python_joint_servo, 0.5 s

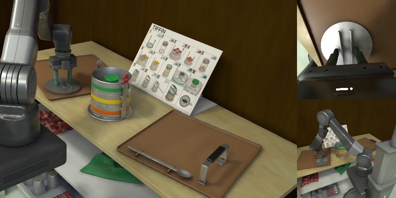R joints -48 53 85 0 42 -29, 457 339 788, 0 0 -100, 97 -22 0, 48. Torso joints 434. Base. Camera -431 -1011 1552, 65 60 -46, 71 -69 10
arm.servo_j([-0.833, 0.924, 1.482, -0.001, 0.738, -0.511])
arm.gripper.move(0.048)
torso.move(0.434)
base.move(0.000, 0.000, 0.000)

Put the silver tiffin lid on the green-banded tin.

arm.servo_j([-0.833, 0.892, 1.482, -0.001, 0.771, -0.511])
arm.gripper.move(0.017)
